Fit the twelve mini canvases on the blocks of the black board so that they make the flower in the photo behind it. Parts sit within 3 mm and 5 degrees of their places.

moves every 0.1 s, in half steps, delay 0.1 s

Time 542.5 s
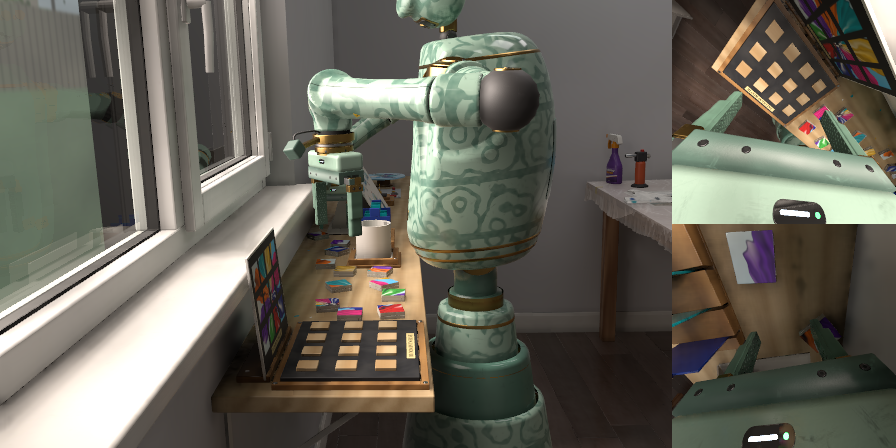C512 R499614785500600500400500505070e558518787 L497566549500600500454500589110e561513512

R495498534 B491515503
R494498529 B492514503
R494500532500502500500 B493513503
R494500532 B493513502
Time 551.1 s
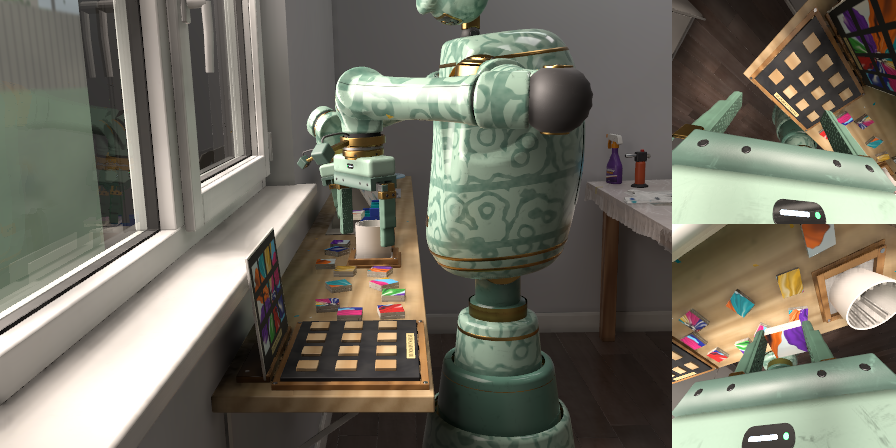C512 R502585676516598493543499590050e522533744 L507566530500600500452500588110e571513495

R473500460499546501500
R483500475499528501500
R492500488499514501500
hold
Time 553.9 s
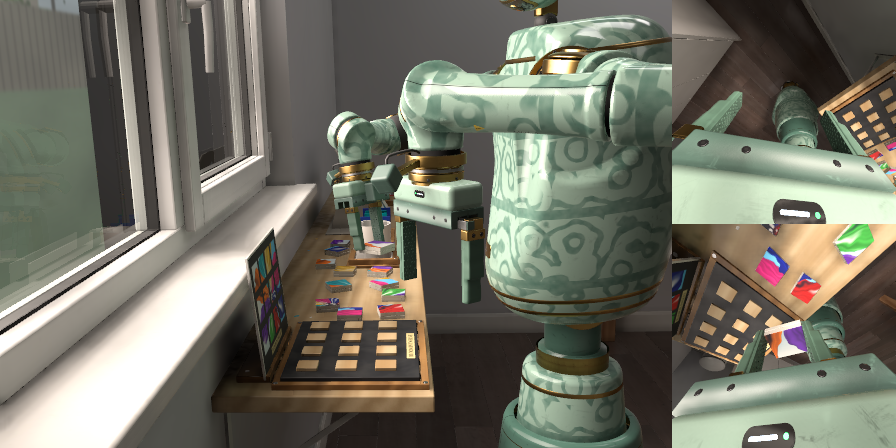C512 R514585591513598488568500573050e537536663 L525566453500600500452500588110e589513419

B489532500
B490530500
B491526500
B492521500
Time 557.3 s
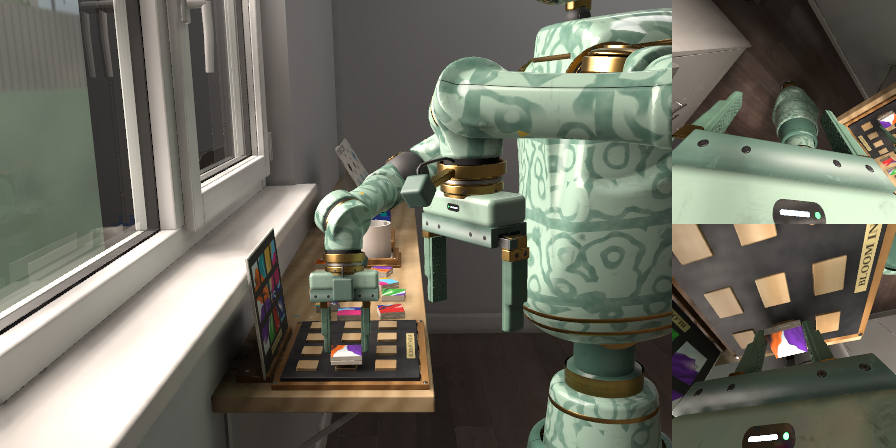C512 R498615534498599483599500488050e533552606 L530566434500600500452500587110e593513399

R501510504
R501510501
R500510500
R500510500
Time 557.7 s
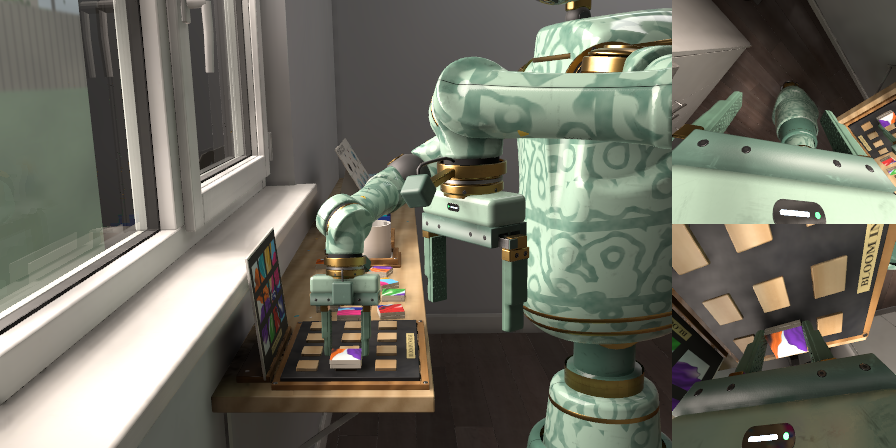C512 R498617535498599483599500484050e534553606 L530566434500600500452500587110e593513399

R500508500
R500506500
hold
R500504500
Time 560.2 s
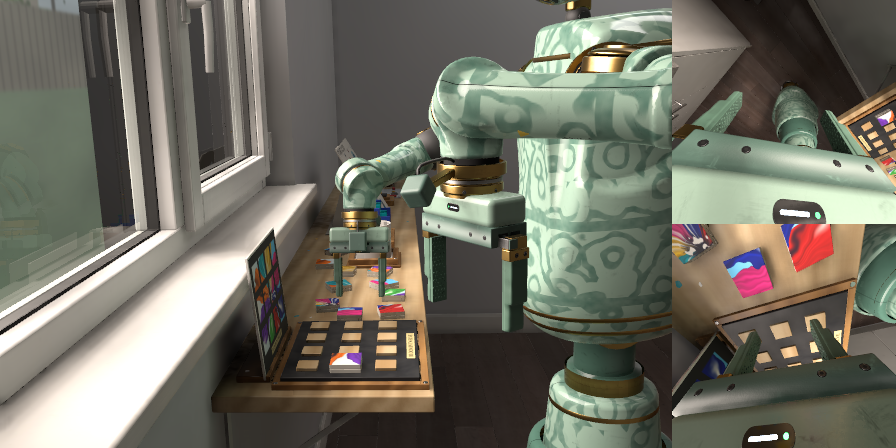C512 R509607593497599483599500485070e557542656 L530566434500600500452500587110e593513400

R524500626504476499500
R525500628506462500500
R527500629507450499500
R525500628508444500500
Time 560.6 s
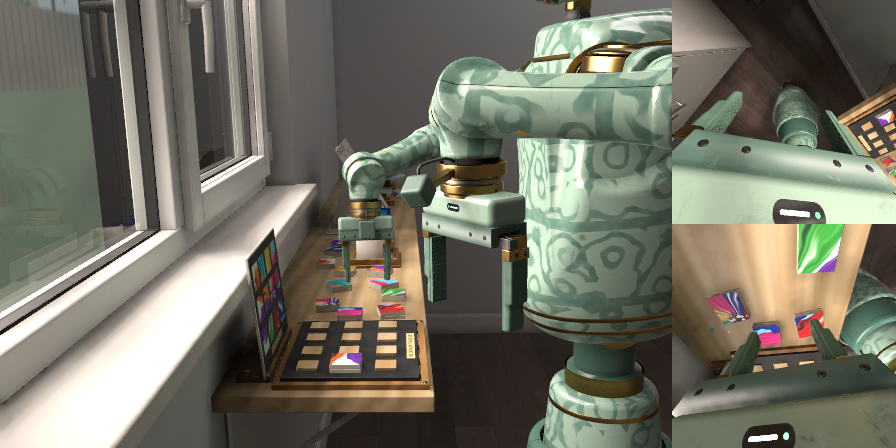C512 R514607620501599486599501511070e571533667 L530566434500600500452500587110e593513399

R525500630510438502500
R524500629508438503500
R525500628508438503500
R524500629508438503500
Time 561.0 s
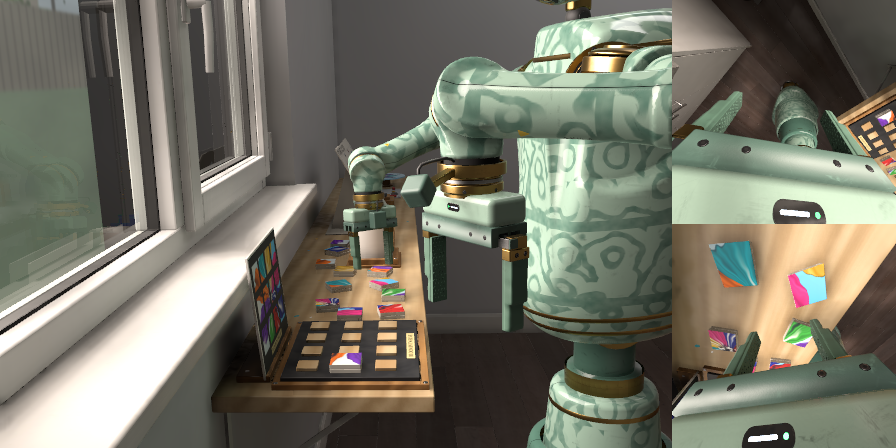C512 R519607649504600493584501554070e581526672 L530566434500600500452500587110e593513400

R523500627507438505500
R522500620505440506500
R518504604505446506500
R514516579504456504500
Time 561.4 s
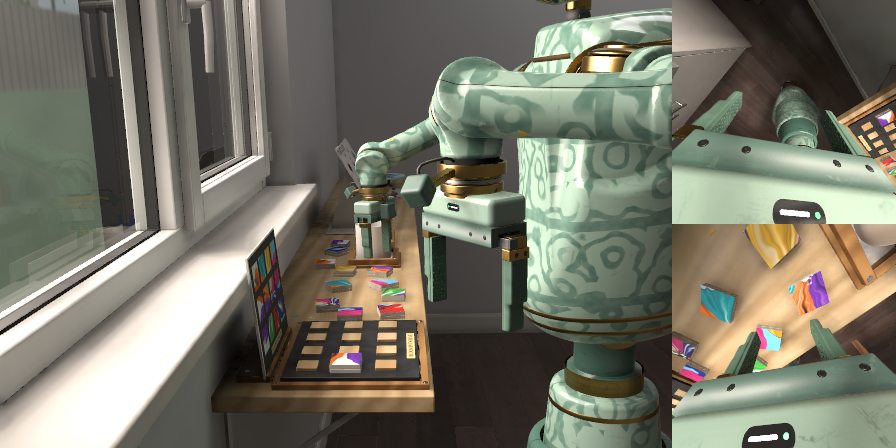C512 R524608674502600498554501584070e588522674 L530566434500600500452500587110e593513400

R510530556504468504500
R505536530503482503500
R502532511
R500518503
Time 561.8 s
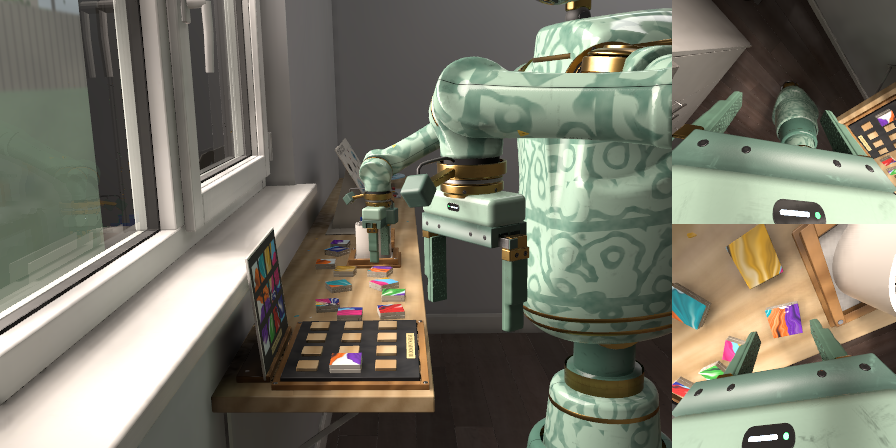C512 R525614682500600500540500592070e587524674 L530566434500600500452500587110e593513399

hold
hold
hold
R500506500
R500516500e490500498
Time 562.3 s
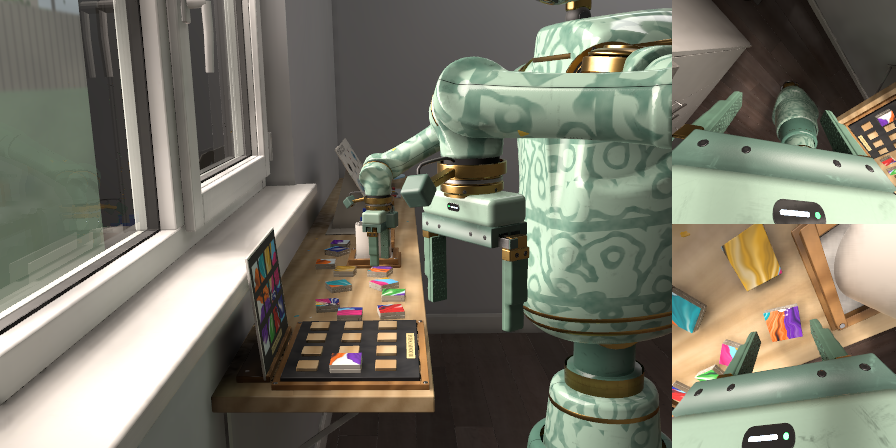C512 R525615682500600500540500592070e587525674 L530566434500600500452500587110e593513399

R500524500
R500526500
R501522499
R500514497500500500473
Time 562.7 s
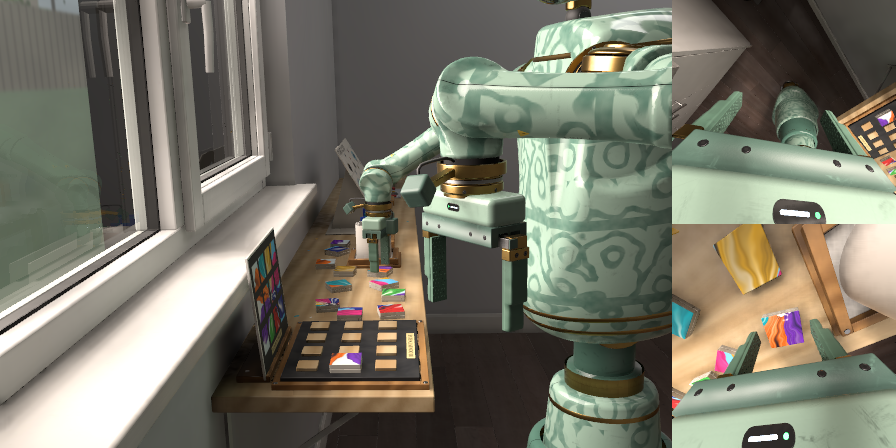C512 R525620682500600500540500592070e584526673 L530566434500600500452500587110e593513399

R500506500
R501502501
hold
hold
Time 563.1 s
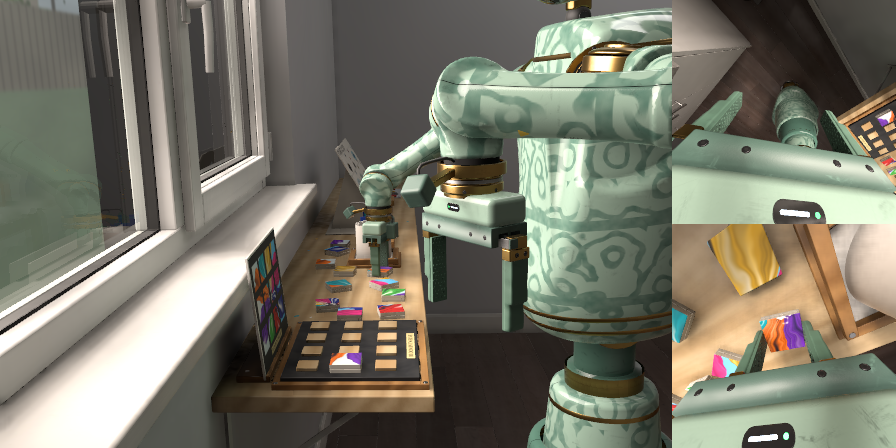C512 R525622682500600500540500592050e584527673 L530566434500600500452500587110e593513399

R501500501
R501500501500500500490
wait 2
R500486500
R500470497
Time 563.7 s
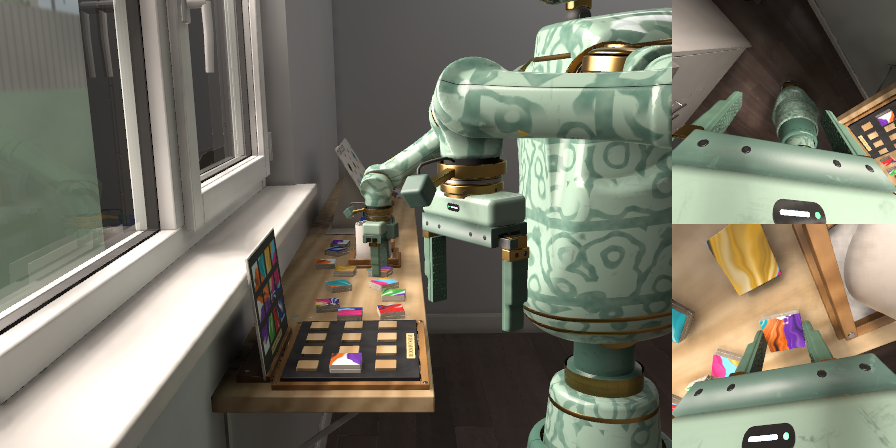C512 R525621682500600500540500592049e584526673 L530566434500600500452500587110e593513399

R498446489500504500500
R495432470500510500500
R490444444500516500500
R486468421500522500500
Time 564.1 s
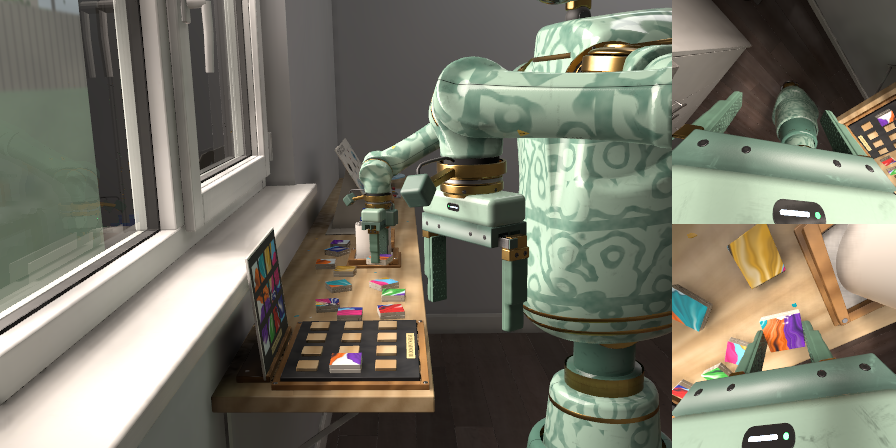C512 R524610678500600500545500589049e588521674 L530566434500600500452500587110e593513400

R480486400499528499500
R477496381499532499500
R474498375500534500500
R476500374500534500500
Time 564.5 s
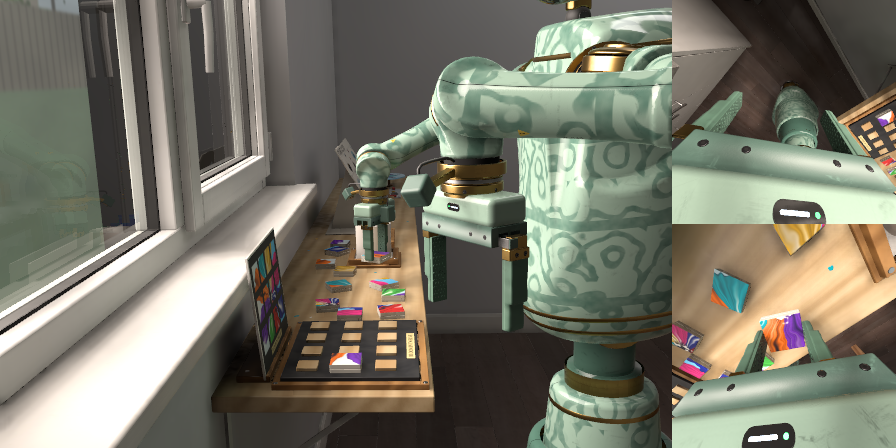C512 R520607655500600500563500578049e582524673 L530566434500600500452500587110e593513400

R477500375499532501500
R477500373499532501500e432528472
R476498374500534500500
R474498375500534500500
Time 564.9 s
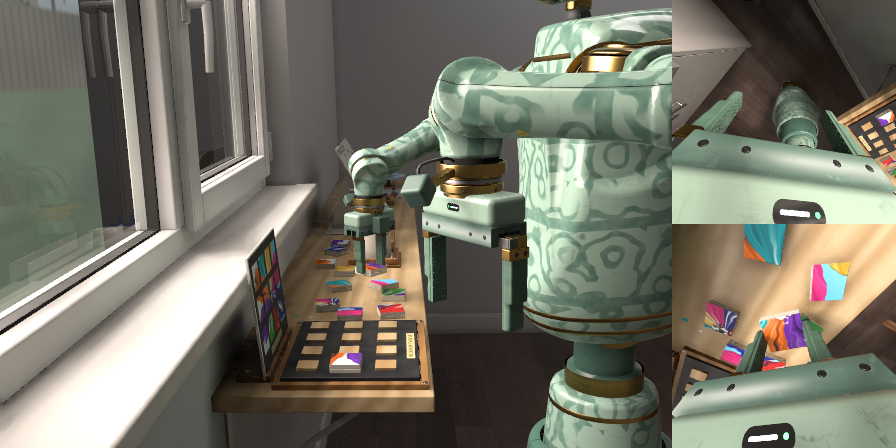C512 R515607628500600500580500560049e568531667 L530566434500600500452500587110e593513400

R476498374497534500500
R479500374497534500500
R477500373500534500500
R476498374500532500500
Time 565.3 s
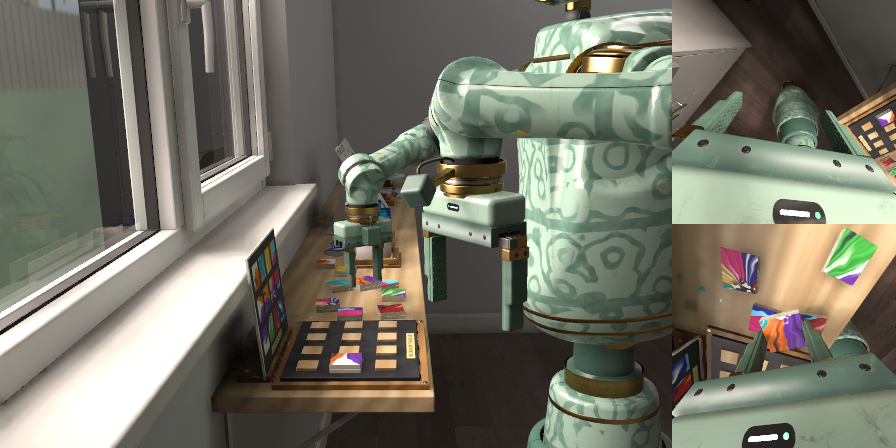C512 R510608601500600500592500538049e552539653 L530566434500600500452500587110e593513400

R476498374499532501500
R476498374499534501500e433518407
R477498373499534501500e435506400
R479498377500532500500e441494397
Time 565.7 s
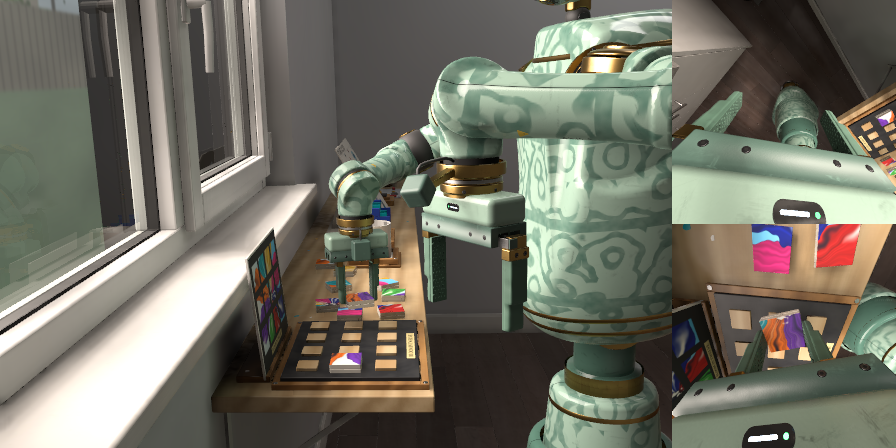C512 R504607573500600500599500514049e537544633 L530566434500600500452500587110e593513400

R479498390499530499500e454494404
R484500407497526500500e465492416
R488514433499520501500e480500435
R491526457499514501500
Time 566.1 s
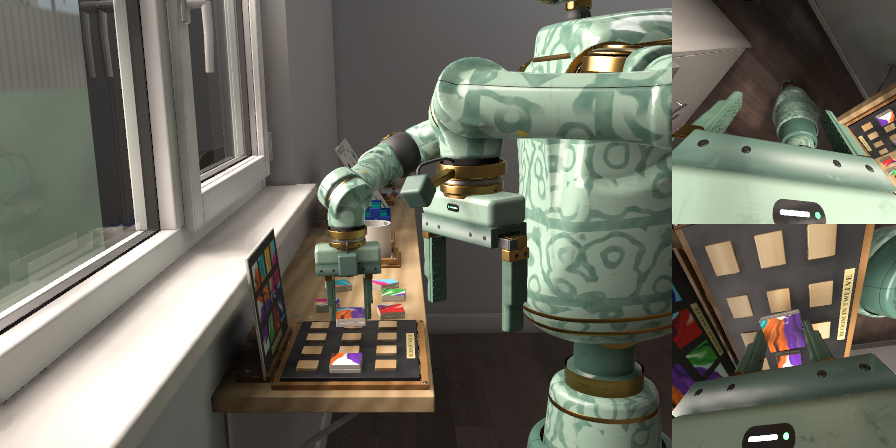C512 R501608550500600500600500493049e529542614 L530566434500600500452500587110e593513400

R496532477
R499530493
R501518501
R501506501
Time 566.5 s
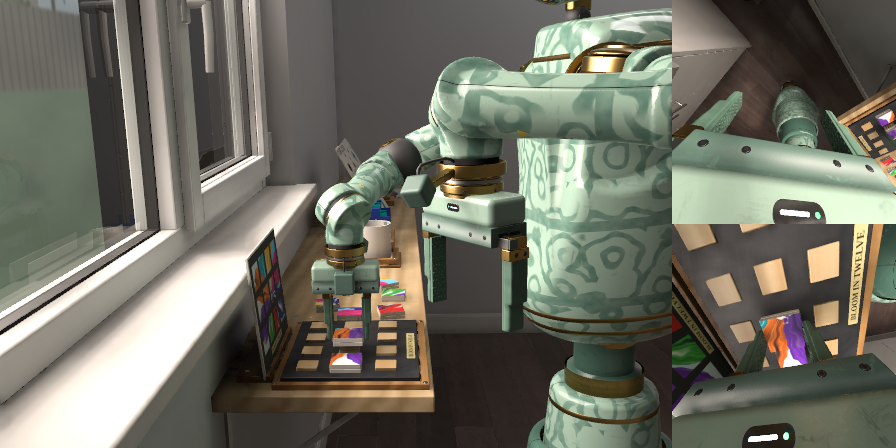C512 R500614546500600500599500489049e530546610 L530566434500600500452500587110e593513399

hold
hold
hold
R500502500
R500508500500498500500
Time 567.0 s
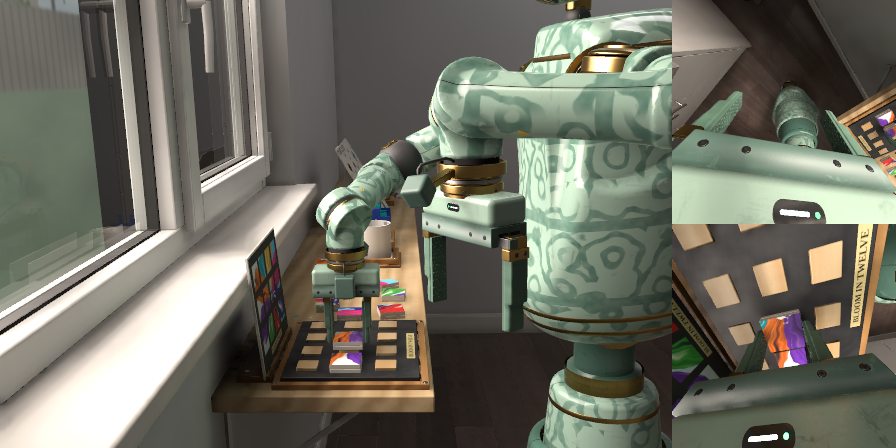C512 R500615546500600500599500489049e530546610 L530566434500600500452500587110e593513399

R500510500
R501510501
R501510501
R500512500
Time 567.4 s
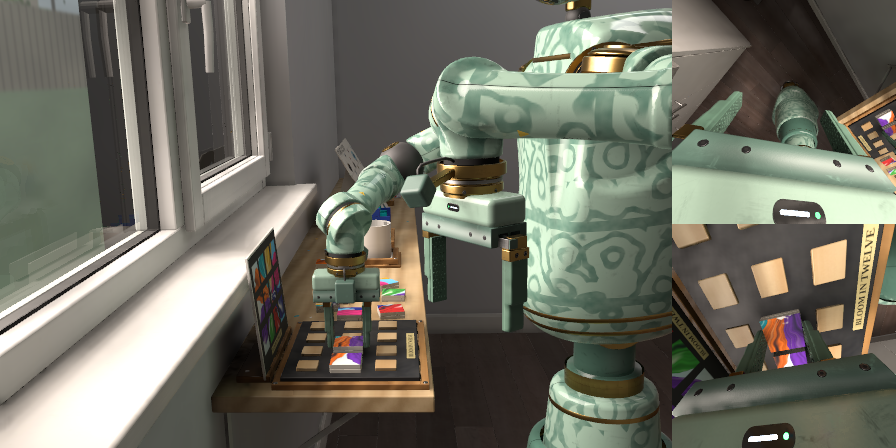C512 R500617546500600500599500490049e531547610 L530566434500600500452500587110e593513399

R500508500
R500504500
R500504500
hold
hold
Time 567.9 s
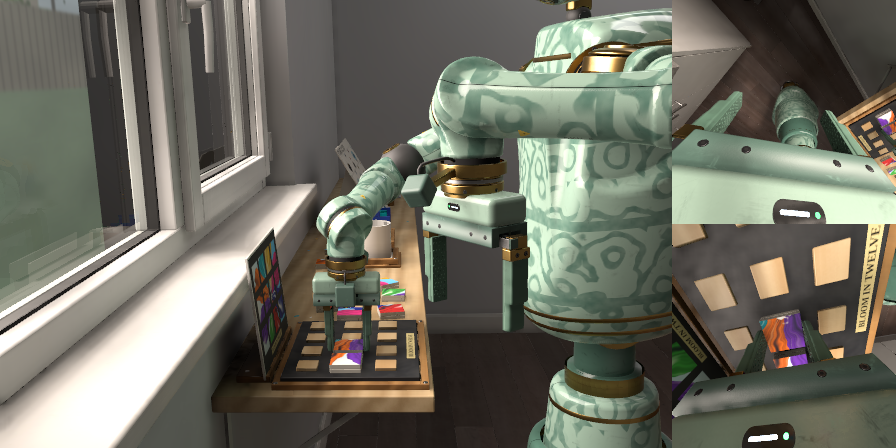C512 R500618546499600500599501490049e531548609 L530566434500600500452500587110e593513400

R501504501501500499510
R501502501501500499507
R500500500
R500494500
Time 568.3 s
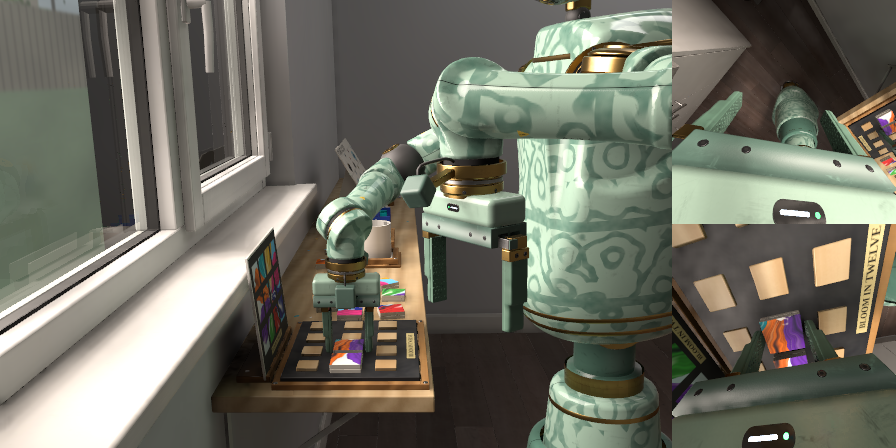C512 R500619546500600501599500490056e531548609 L530566434500600500452500587110e593513399

R500484500
R501472501
R501456504
R502446509
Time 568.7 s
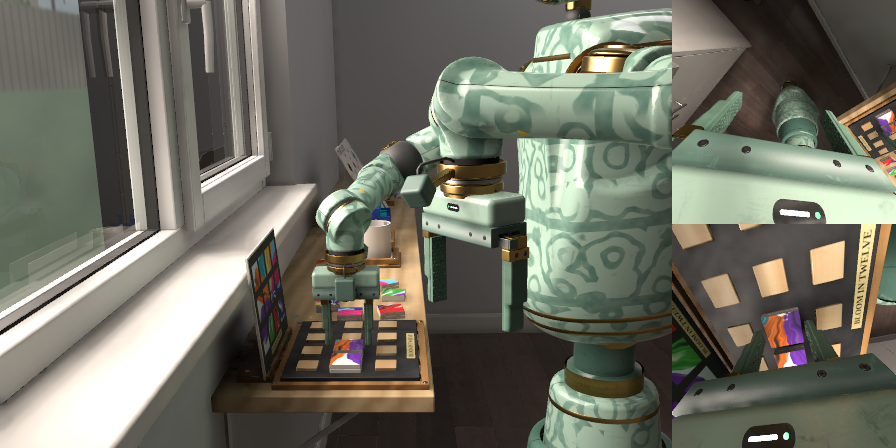C512 R500613547500600501599500490056e530545610 L530566434500600500452500587110e593513399

R506458522500496500500
R512478543500492500514
R516492569500486500500
R520498589500484500500
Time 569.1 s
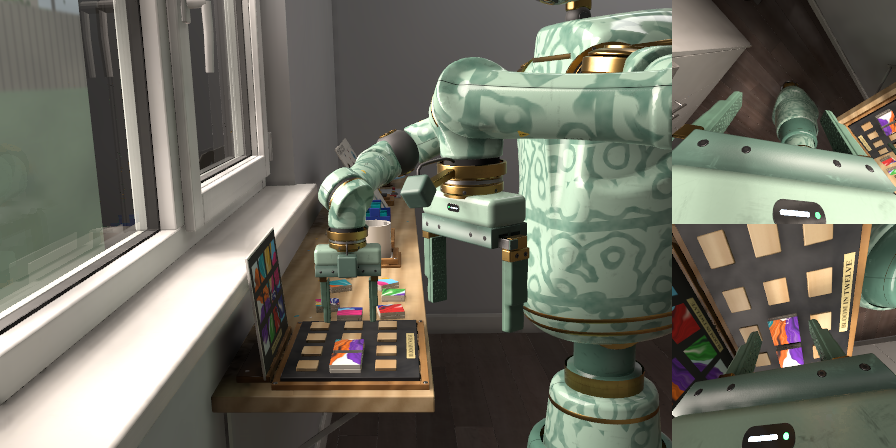C512 R502607555500600500600500495070e530541620 L530566434500600500452500587110e593513400

R524500608500482500500
R527500615501480499500
R529500619501480499500
R529500622501480499500
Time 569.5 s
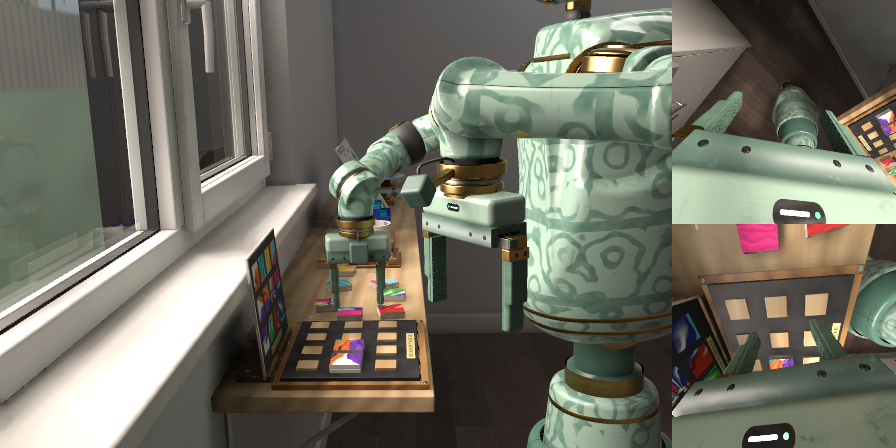C512 R507607579500600500600500510070e540537642 L530566434500600500452500587110e593513400

R529502622500480500500
R529502619500482500500
R529500619501482499500
R529500619501480499500
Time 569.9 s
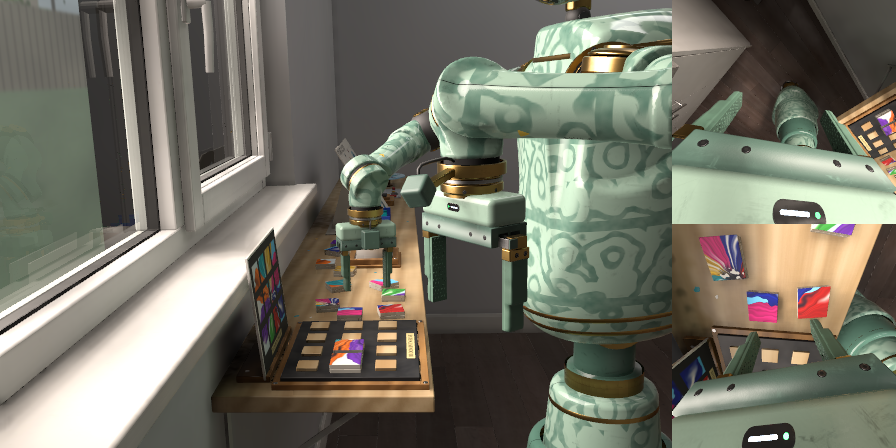C512 R513607605500600500597500524070e556532660 L530566434500600500452500587110e593513400

R527500621501480499500
R530500621501480499500
R529500616501482499500
R527500618500482500500
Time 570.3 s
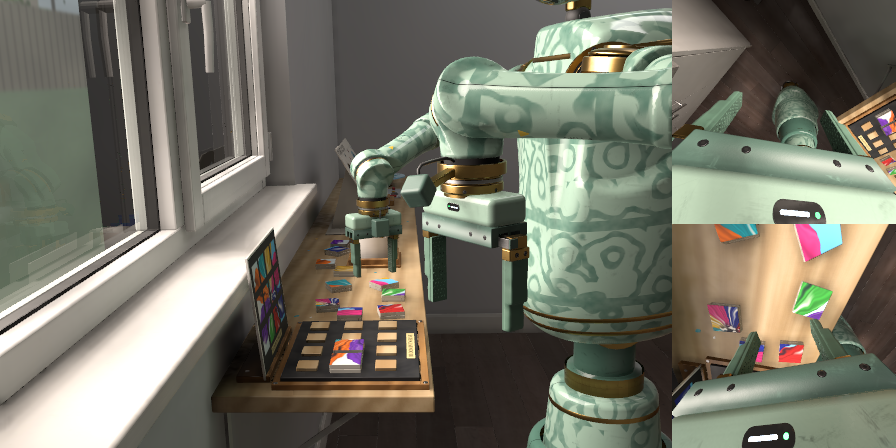C512 R519607631500600500593500538070e573525670 L530566434500600500452500587110e593513400

R525500606500482500500
R522502593501484499500
R516516572501486499500
R510532547501490501500
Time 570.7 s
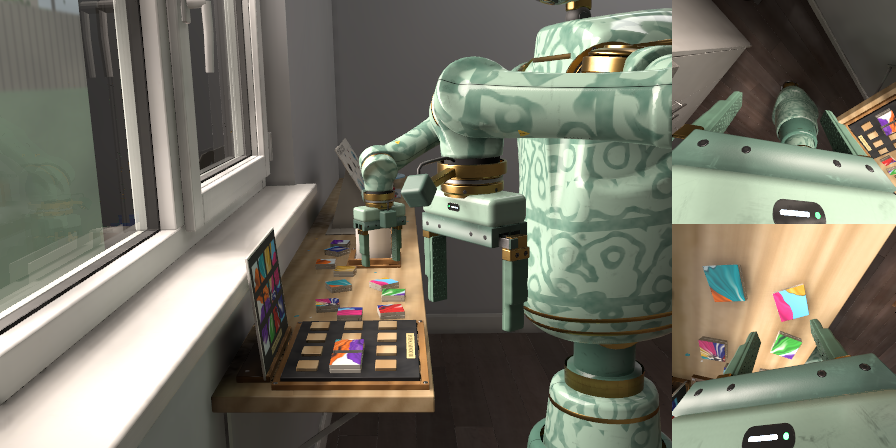C512 R524608651501600500587500549070e584522674 L530566434500600500452500587110e593513400

R507536526
R502528509
R500516500e490500498
hold
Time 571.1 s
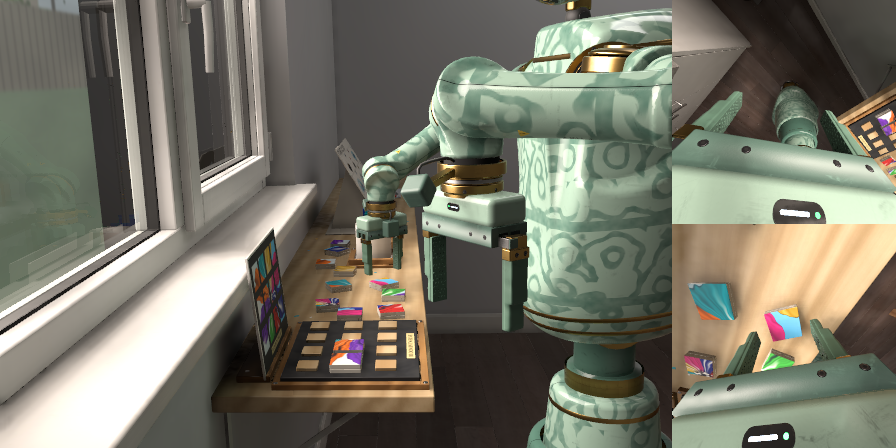C512 R525615655500600500586500550070e583523673 L530566434500600500452500587110e593513399

R500500500500500500500
hold
hold
R501508499
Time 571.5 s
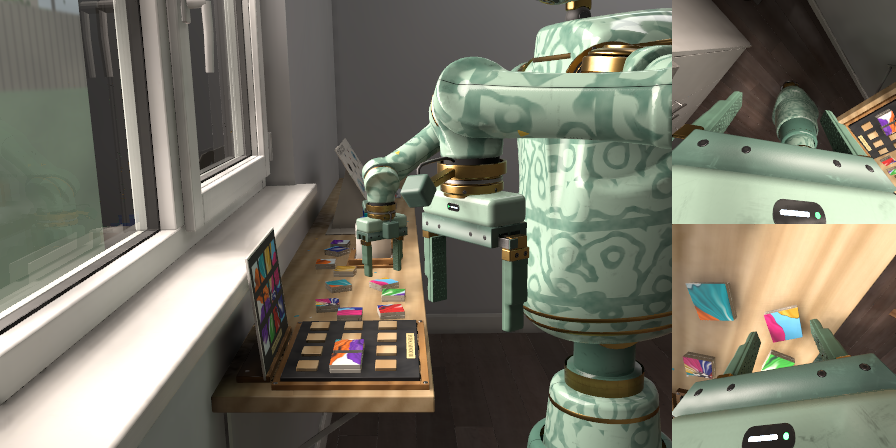C512 R525615655500600500586500550070e583523673 L530566434500600500452500587110e593513399

R502516496
R501526499
R500530500
R501526499
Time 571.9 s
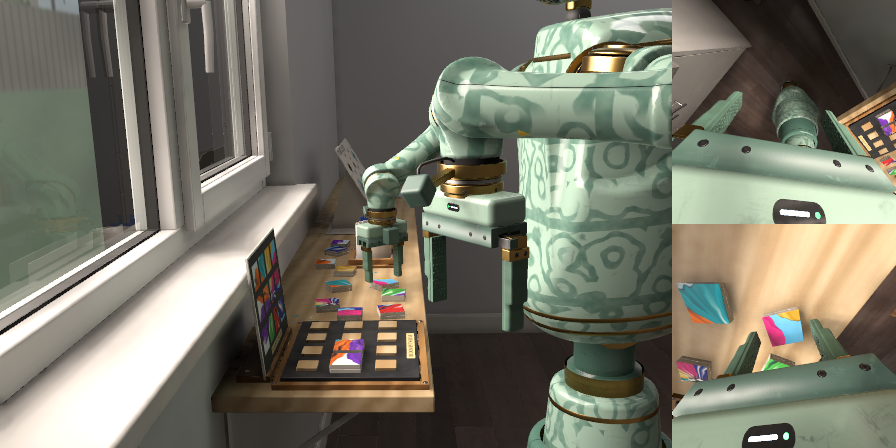C512 R525620655500600500586500550070e582525673 L530566434500600500452500587110e593513399

R501516499500500500473
hold
R501502501
R501500501
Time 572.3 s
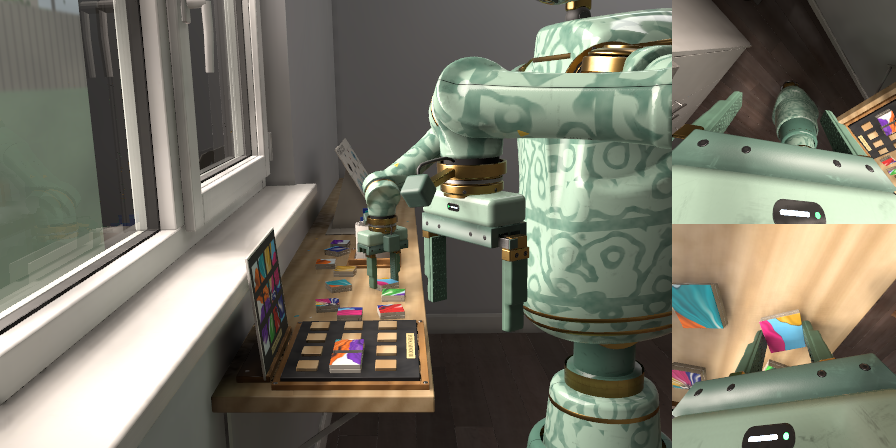C512 R525622654500600500586500550050e581526672 L530566434500600500452500587110e593513399

hold
hold
R500500500500500500490
hold
hold
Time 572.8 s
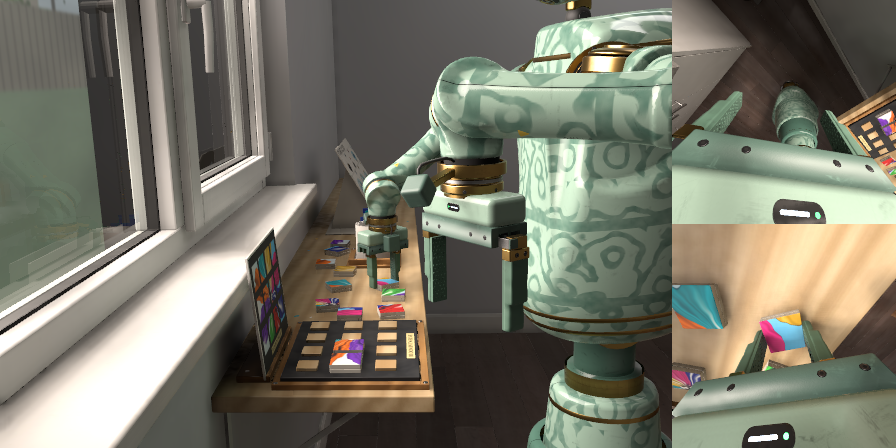C512 R525622655500600500586500550049e581526672 L530566434500600500452500587110e593513399

R500486500
R500468497500498500500
R496440490500488500500
R488418478500476500500
R478410458500456500500
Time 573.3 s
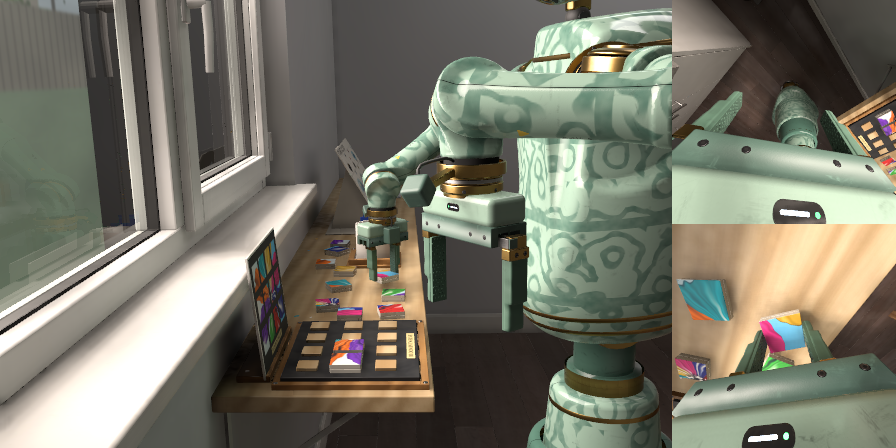C512 R524613653500600501583500556049e583522674 L530566434500600500452500587110e593513399

R468414437500436500500
R461436420501420499500
R454460407501412499500
R449482401499408499500e415502471
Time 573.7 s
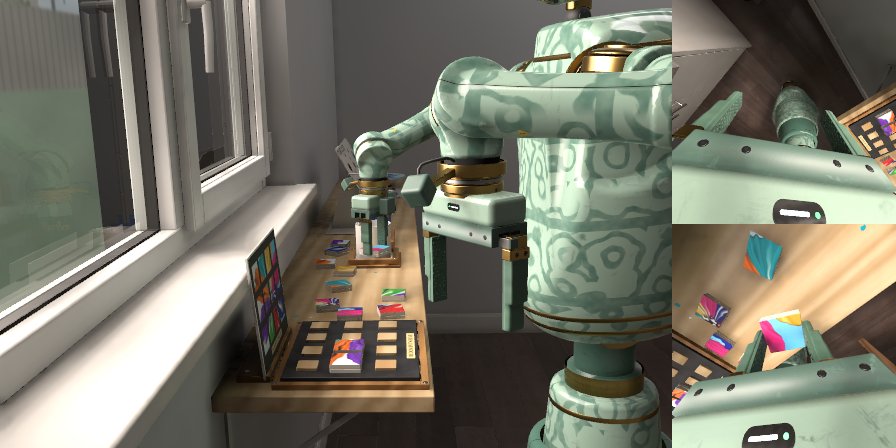C512 R517597639500600501546499589049e574520671 L530566434500600500452500587110e593513400

R448494399499408499500e407498462
R450498402500408500500
R452498401499408501500
R452498401499408501500
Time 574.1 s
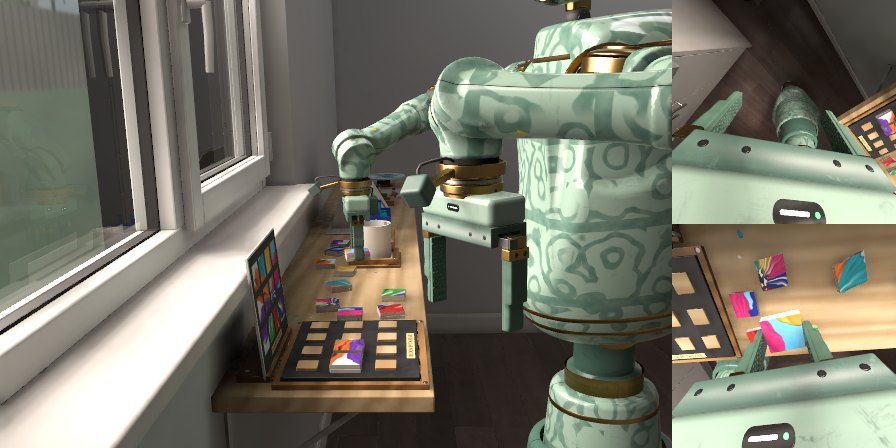C512 R506596617500600501479499598049e555520661 L530566434500600500452500587110e593513400

R452500401499408501500
R450500399500408500500
R453504402500410500500
R457520413499416501500
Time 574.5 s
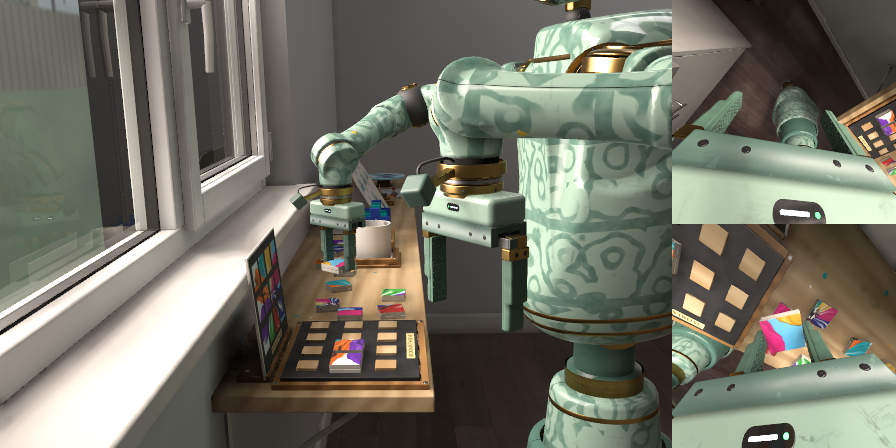C512 R495596596501600501421500562049e537519645 L530566434500600500452500587110e593513400

R463540426499424501500
R473564446499442501500
R482578465499462501500
R491566484499482501500
